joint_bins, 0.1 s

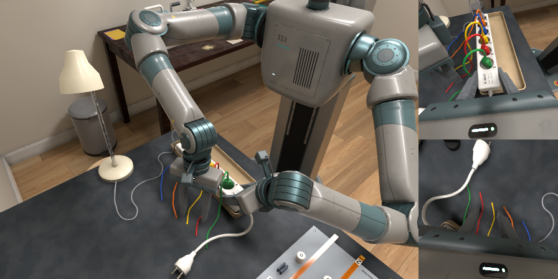R joints 101 8 -117 91 93 -61 -120, 638 36 14, 15 5 -99, 35 -94 0, 52. L joints 44 35 -38 110 -90 89 -44, 527 86 42, -13 -66 -74, -98 20 0, 55. Torso joints 600. Camera 954 383 708, -55 -51 -66, -68 73 0

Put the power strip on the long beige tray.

128 128 128 128 128 128 128 24 128 128 128 128 128 128 128 89 128
